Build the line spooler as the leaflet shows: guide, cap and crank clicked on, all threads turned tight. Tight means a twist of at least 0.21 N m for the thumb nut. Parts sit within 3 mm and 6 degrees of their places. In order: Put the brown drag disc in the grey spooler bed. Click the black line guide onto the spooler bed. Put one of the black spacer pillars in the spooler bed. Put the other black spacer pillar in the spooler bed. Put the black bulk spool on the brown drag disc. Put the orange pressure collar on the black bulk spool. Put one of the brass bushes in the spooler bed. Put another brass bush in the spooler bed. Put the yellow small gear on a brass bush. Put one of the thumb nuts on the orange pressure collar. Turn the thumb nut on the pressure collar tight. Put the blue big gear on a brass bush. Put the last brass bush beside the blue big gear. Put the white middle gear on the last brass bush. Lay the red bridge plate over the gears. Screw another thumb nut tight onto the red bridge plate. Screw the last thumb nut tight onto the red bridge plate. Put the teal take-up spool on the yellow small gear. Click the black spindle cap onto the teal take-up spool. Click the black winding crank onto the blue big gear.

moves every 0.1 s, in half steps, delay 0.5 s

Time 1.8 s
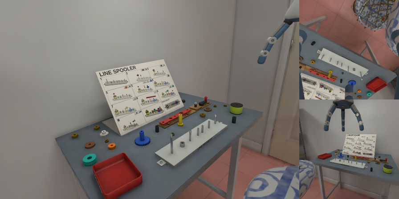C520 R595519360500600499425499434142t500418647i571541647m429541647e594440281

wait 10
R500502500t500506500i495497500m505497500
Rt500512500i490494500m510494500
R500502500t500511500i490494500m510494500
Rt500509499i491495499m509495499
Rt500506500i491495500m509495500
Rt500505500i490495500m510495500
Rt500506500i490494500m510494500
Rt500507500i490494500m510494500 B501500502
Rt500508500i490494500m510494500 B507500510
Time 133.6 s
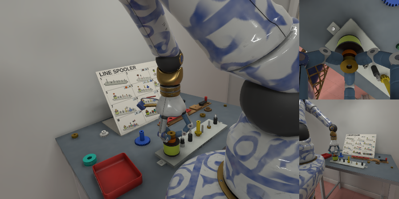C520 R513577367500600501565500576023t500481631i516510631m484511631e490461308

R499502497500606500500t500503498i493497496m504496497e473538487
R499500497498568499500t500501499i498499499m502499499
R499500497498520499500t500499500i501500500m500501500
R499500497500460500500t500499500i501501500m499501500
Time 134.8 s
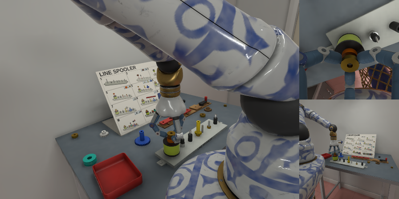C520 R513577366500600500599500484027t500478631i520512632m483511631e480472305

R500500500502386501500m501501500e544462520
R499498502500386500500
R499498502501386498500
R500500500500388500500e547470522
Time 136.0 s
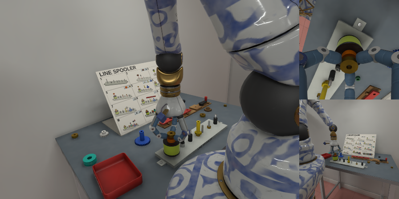C520 R513577366500600500431500572027t500478631i519510631m482512631e507449317

R500498500502394501500
R500498500503434499500m501500500
R500500500501476498500
R500500500500496500500
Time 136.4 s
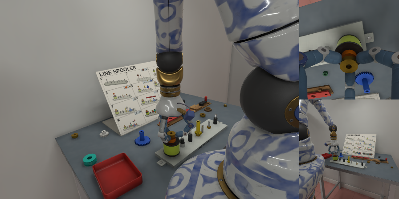C520 R513577366500600500400500497027t500478631i519511631m483512630e515446321

Rm501500500
hold
Rt500502501i499500501m497500502
R501500498t500501500i499500500m499499501
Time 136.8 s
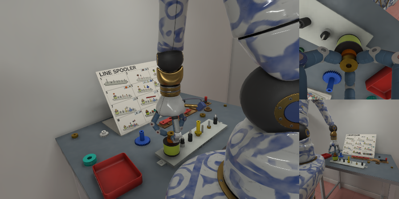C520 R512577366500600500426500433027t500478631i519511631m483511630e521444324

R501502498500510500500t500503499i496498498m502497499
R501502498500548500500i496498498e482504492
R500500500498588499500t500503499m504497499
R500500500497608501500t500503499i497498499m504496498
R500500500499614502500t500504498i496498498m505496497e469510482
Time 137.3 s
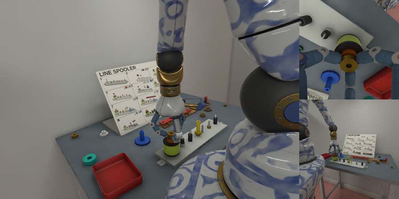C520 R512577366500600500427500432027t500478632i519511631m483512631e521444324

R501500498500614500500t500505498i494497498m506495497
R499500497500614500500t500505497i493497496m507494496
R501500498497614501500t500506497i492496496m508493495e461516480
R501500498497612501500i492496495m509493494
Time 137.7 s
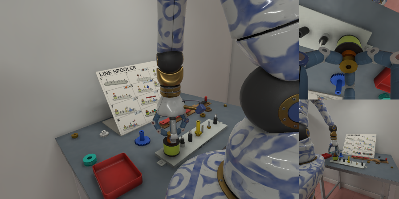C520 R513577366500600500409500459024t500480631i517509631m483511631e518445323

R501500498500612500500
R501500498500614500500i493496496m508493495e451526477
R501502498497614501500t500505498i493497496
R499502497497614501500t500504498i493497496m506494496e449534476
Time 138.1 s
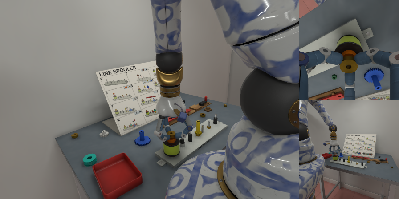C520 R513577366500600501408500540023t500481631i516509631m483511631e511447319

R500500496500614500500i494497496
R500500496500612500500e452538475
R500502496499614502500t500503498m505494496
R500502496497614501500
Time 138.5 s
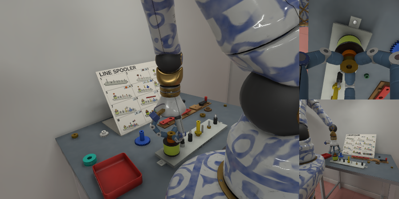C520 R513577366500600500468500595022t500481631i516509631m484511631e501452314

R500502496498614499500e460544482
R500502496498612499500
R500500496500612500500t500504498i492497496m505493497e466544483
R500502496497614501500t500505498i491497495m506493496
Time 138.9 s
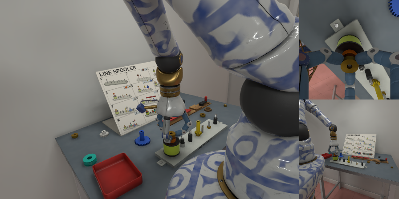C520 R513577367500600501548500588022t500481631i517510631m484511631e491460309

R500502496498614499500
R500500496498606499500t500504498i493498497m504495497e475538488
R500500496500568500500t500501499i498499499m501499499
R500502496500520500500t500500499i501500500m500501500
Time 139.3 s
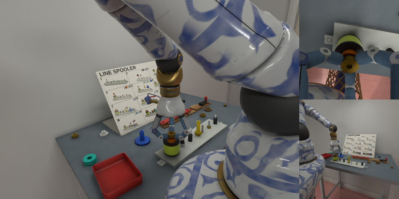C520 R513577367500600500597500524023t500481631i517509631m484511631e483468306

R500502496500460500500t500499500i501501500m499501500
R499500497500412500500t500499500m498501500e518472508
R501500498500388500500i500501500
R500500500500384500500m499500500
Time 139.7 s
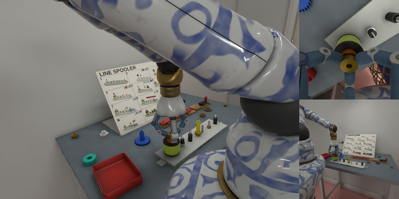C520 R513577367500600500584500446022t500480632i517509631m485510631e477476304

R500500500500384500500e533460511
R500500500500384500500
R500500500503384499500i499498499e534462512
R500498500502386501500
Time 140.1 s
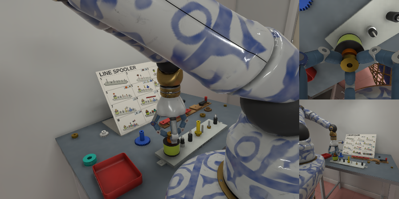C520 R513577366499600501593501463026t500479632i519511631m484511631e478475304

R498498499500386500500
R500500500501388498500e543464517
R500500500503386499500
R500500500502384501500e546466521
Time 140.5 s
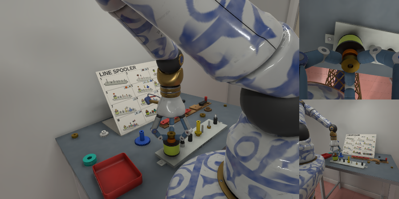C520 R513577366500600500589500545027t500478632i520511632m483511631e485466307

R500498500500386500500i499499499
R500498500501386498500i499500500
R500500500501386498500m502501499
R500500500500386500500i500501500m503501499e543480522
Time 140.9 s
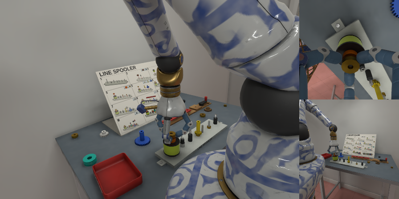C520 R513577366500600500528500596027t500478632i520510631m482511631e493458311

R497500501500386500500
R500498500502386501500i500499500
R500498500503386499500i500499500m503499499e534486517
R500500500501388498500
